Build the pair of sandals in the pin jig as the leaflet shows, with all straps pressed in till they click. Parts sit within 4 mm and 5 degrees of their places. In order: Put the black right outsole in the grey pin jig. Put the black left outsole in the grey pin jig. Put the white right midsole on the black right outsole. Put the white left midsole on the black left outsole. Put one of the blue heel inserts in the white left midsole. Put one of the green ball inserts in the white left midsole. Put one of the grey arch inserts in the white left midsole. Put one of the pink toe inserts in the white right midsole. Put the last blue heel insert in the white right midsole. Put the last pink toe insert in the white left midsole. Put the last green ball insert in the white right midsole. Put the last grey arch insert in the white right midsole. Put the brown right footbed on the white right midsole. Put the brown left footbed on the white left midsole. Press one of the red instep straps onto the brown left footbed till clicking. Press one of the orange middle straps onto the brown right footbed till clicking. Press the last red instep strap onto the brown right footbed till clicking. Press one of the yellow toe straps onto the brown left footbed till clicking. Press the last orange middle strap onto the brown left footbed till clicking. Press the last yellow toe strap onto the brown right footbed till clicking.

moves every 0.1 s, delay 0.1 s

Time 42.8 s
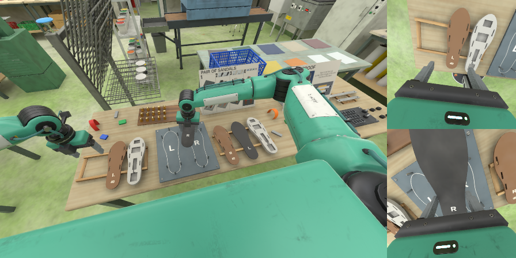C555 R499648355500600500599500488070e589568342 L394627317500600500599500513086e339548246 E490555

hold
hold
hold
hold
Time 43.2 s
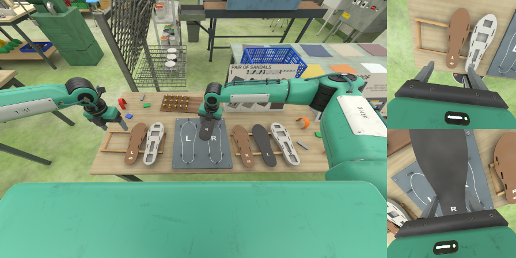C557 R519647354500600500596500472070e606567327 L409626334500600500600500497086e343548272 E500557

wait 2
R501489498
R503481496500499500500
R508484488500495500500
R515496478500490500500
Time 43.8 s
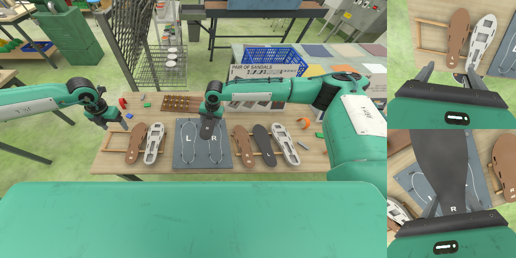C557 R520643354500600500596500472070e607566326 L409626334500600500600500497086e343548273 E500557

R521513468500485500500
R525527463500483500500e523510485
R521536468500486500500e516513488
R515536478500491500500
